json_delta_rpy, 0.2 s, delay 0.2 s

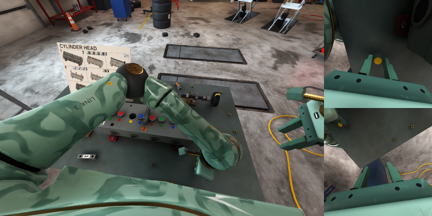R 309 -339 215, 0 1 -100, 94 -34 -1, 50. L 232 -127 37, 0 0 -100, 97 -25 0, 31. Base. Camera 134 10 529, 59 9 -80, 15 -99 0

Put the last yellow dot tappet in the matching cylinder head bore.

{"left": {"position": {"x": 12.8, "y": 28.1, "z": 34.1}, "rotation": {"roll": -0.2, "pitch": -0.1, "yaw": 1.2}, "grip": 0.20}}
